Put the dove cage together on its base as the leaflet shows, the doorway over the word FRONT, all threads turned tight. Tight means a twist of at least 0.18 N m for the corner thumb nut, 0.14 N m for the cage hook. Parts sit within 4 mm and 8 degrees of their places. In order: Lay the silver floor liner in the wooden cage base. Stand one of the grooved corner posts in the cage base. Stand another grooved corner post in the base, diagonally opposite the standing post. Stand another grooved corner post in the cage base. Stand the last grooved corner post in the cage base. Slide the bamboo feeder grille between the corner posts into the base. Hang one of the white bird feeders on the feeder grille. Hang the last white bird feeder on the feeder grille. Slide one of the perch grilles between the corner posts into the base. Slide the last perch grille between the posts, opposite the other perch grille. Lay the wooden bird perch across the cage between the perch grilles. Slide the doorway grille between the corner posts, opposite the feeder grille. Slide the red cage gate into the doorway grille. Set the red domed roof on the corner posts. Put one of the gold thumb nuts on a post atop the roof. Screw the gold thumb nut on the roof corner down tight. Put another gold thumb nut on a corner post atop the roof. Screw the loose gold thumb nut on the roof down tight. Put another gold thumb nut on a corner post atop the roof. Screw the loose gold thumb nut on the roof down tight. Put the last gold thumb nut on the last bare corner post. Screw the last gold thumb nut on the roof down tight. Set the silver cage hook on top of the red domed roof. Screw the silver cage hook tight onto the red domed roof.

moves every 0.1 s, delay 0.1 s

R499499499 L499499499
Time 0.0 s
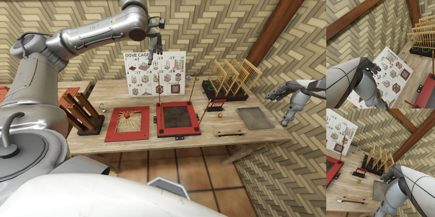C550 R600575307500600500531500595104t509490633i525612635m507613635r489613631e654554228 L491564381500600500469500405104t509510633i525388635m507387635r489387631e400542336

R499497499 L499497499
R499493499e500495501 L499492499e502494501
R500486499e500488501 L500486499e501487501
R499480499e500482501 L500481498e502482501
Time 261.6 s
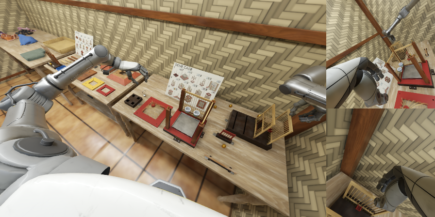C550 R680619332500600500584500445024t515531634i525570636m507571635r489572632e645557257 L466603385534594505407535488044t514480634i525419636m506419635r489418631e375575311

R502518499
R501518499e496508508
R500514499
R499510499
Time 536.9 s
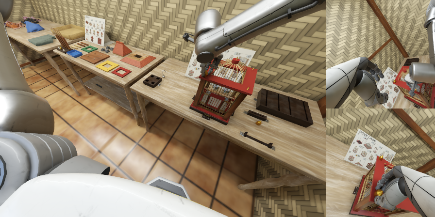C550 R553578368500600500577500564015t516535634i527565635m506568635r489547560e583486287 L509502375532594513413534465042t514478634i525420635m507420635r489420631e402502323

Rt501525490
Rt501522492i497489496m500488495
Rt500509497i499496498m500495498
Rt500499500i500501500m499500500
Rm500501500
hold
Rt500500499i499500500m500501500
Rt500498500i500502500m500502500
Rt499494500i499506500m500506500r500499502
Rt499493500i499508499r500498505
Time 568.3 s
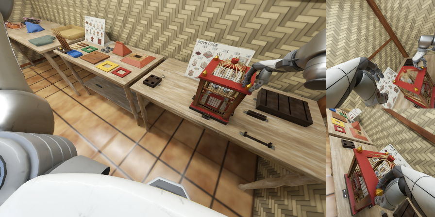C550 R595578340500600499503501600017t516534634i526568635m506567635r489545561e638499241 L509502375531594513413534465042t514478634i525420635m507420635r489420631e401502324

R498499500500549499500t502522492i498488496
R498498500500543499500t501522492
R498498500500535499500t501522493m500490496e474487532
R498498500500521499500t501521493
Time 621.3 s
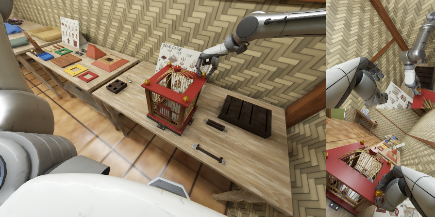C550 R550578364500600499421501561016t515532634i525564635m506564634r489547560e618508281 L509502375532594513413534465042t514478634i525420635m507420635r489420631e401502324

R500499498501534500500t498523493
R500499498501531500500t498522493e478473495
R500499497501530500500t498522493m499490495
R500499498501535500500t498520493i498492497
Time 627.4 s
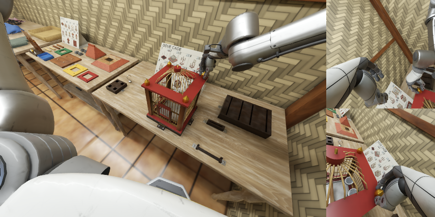C550 R550578364499600500503500600016t516534634i527566635m506568636r489546561e604487277 L509502375531594513413534465042t514478634i525420635m507420635r489420631e401502323

R499498498500545498500t501521493
R499498498500538499500t501521493e458496516
R500498498500524499500t501521492
R500498497500510499500t501522492
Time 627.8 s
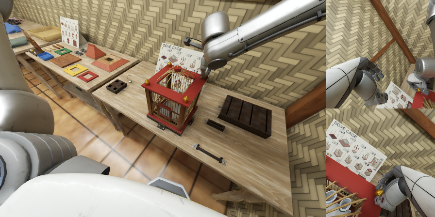C550 R551578364499600500565500576016t516534634i527566635m506568635r488547560e587483283 L509502375532594513413534465042t514478634i525420635m507420635r489420631e402502323

Rt500521493
Rt500520493
Rt500520493
R500498498t500509498i499495499m500494498
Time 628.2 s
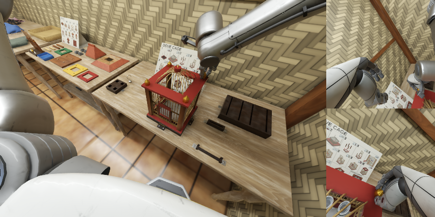C550 R550578363500600500571500570016t516534634i527566635m506568635r488547560e583483284 L509502375531594513413534465042t514478634i525420635m507420635r489420631e402502323

R500498498500498500500t500499500i500501500m500500501
R500499498500496500500m500501500
R500499498500495500500
R500498499500490500500t500499500i500500499m500500499
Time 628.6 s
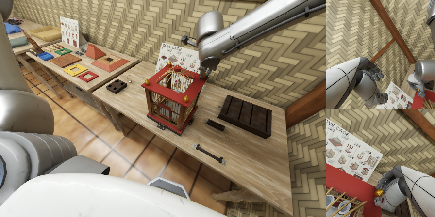C550 R550578364500600500569500573020t516533634i527568636m506570636r488547560e584483284 L509502375532594513413534465042t514478634i525420635m507420635r489420631e402502323

R501496499500484500500t500498500i500501500m500501500
R502495499500472500500t499495500i500506500m500504499r500499502e528504490
R502495498500459501500i499506500m500505499r500498505e539507486
R502497498500452501500i499504500m501503499r500499506e544512485
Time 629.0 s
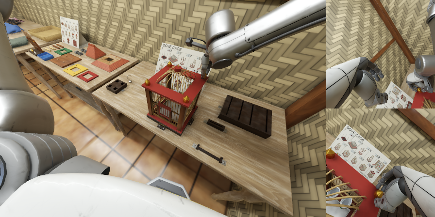C550 R550576364501600500541500591027t515529634i527572635m506572635r488546561e592483281 L509502375532594513413534465042t514478634i525420635m507420635r489420631e402502323

R502498498500451501500i499501500r501499506
R502499498500455501500r501499505
R502499499500461501500m500499500r500498504
R501498500500465501500r500499503
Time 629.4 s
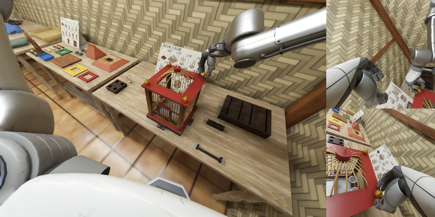C550 R550576363501600499472501596030t515528634i526574635m507574635r489544569e606488275 L509502375531594513413534465042t514478634i525420635m507420635r489420631e401502324

R500498500501469501500
R500499499500469501500
R502500499500465500500
R502500499500460500500
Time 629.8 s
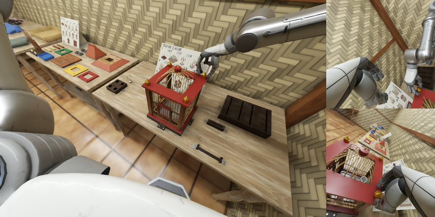C550 R551576364501600500430500572030t515528634i526574635m507573635r489544571e614495276 L509502375532594513413534465042t514478634i525420635m507420635r489420631e402502324

R502500499499455500500e507556526
R500500499499451500500
R499500499499450501500e477541536
R499502499498453500500
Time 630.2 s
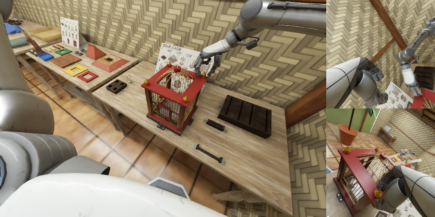C550 R551576364500600501401500511030t515528634i526574635m507573635r489544571e618517285 L509502375531594513413534465042t514478634i525420635m507420635r489420631e401502323

R499504498499459499500
R500505498499470499500e468514524
R501502498499485499500
hold
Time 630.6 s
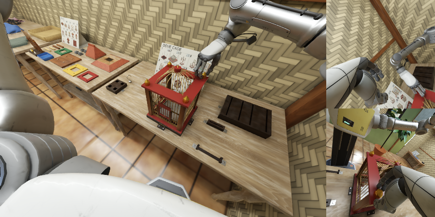C550 R551578364499600501409499459030t515528634i526574635m507573635r489544571e607527296 L509502375532594513413534465042t514478634i525420635m507420635r489420631e402502323

Rm500501501
hold
Rt500502500i500498500m500498500
R500500499t501505500i500494500m500495500
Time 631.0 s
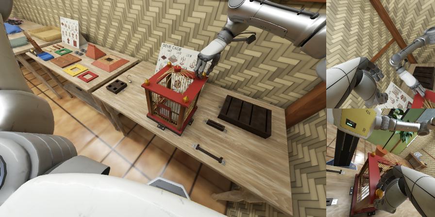C550 R551578364500600500409500458030t515528634i526574635m507573636r489544571e605527298 L509502375532594513413534465042t514478634i525420635m507420635r489420631e401502323

R500500499500502500500t501508500i500491500m500495500
R500499498500505500500t501503500i500495500m500495500
R501499498500508500500t500498500i499500500m500495500
R502499498500514500500t501509497i499495498m500496498r500500499
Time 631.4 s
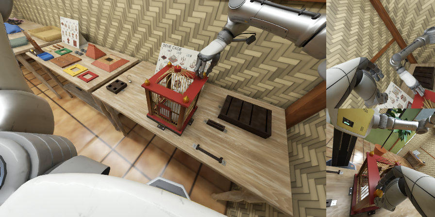C550 R551578364500600500407500463020t515531634i526568636m507567635r489544571e606527297 L509502375532594513413534465042t514478634i525420635m507420635r489420631e402502323

R502499498500523500500t502521493i498489496m500492496r500500497
R501499498501536500500t503531488i498484494m499487493e527484476
R501499497501547500500t503529489r500500497
R501498496501550500500t503529489i497484495r500500497e521464468
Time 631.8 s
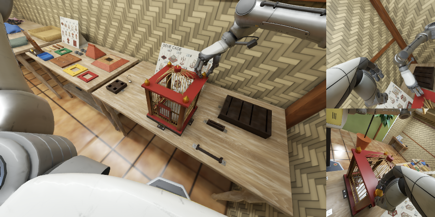C550 R551578364501600500400501505016t516534633i526567635m507565634r489544568e614523290 L509502375532594513413534465042t514478634i525420635m507420635r489420631e401502323

R500498496501549501500t503529489r500500497e507454472
R499499497501545501500t502528489r500500497e491448478
R499499497501540501500t502526490m500489495r500501497
R499499497501535500500t502525491i498485495m500490496r500501497
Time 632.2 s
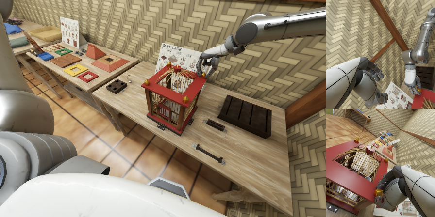C550 R551578364501600499428501569016t516534634i525567635m506565634r489544565e617503279 L509502375531594513413534465042t514478634i525420635m507420635r489420631e401502323

R499498497501532500500t502524491i498486495r500501497e470463494
R499499497500531500500t501523492m500491496r500501498e485485499
R499499497500534500500t501522492i498487495
R498499497501541500500t501521493r500502499
